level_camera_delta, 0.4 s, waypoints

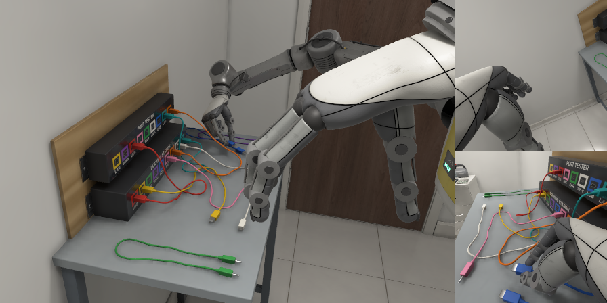R 19 536 1120, 41 83 -39, -69 0 -72, 4, tips 16 35 134, 17 62 136, 7 48 68, -11 47 60. L 98 189 287, 0 100 0, 100 0 -8, 104, tips 9 10 133, 25 -112 135, 6 -113 135, -11 -113 131. Base. Camera 585, 2 46 89, 100 -4 0

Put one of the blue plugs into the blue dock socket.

R516480484501467502496t502517495i503483494m500500500r500500500 L500500500500500500500 B500500500
